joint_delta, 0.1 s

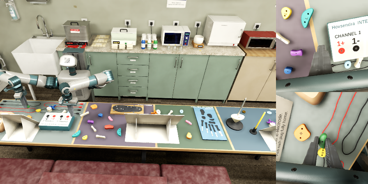R joints 148 61 -117 122 -55 97 -42, 413 -336 85, 0 0 -100, -99 -16 0, 19. L joints 133 24 -110 89 129 -92 53, 571 109 130, 0 0 -100, -10 -100 0, 0. Torso joints 356. Base. Camera 1639 585 1178, -79 3 -61, 3 100 2

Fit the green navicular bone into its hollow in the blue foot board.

R500500500500500500500481 L506500503529501515525514 B500500500
